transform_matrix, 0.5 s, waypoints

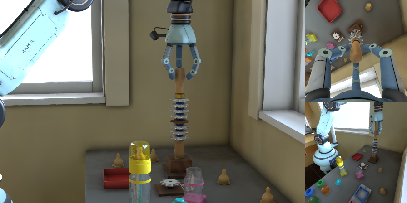R 534 164 1091, 0 0 -100, 96 29 0, 39, tips 0 -27 146, 24 14 147, -24 13 146. Camera 77 -1182 1261, 26 95 -18, 96 -27 0
matrix: -0.288 0.958 0.000 0.534 0.958 0.288 0.003 0.164 0.003 0.000 -1.000 1.091; gripper: 0.039; thumb: 0.000 -0.027 0.146; index: 0.024 0.014 0.147; middle: -0.024 0.013 0.146

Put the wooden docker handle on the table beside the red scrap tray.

matrix: 0.589 0.808 0.001 0.534 0.808 -0.589 0.001 0.164 0.001 0.000 -1.000 1.092; thumb: 0.000 -0.028 0.146; index: 0.024 0.014 0.146
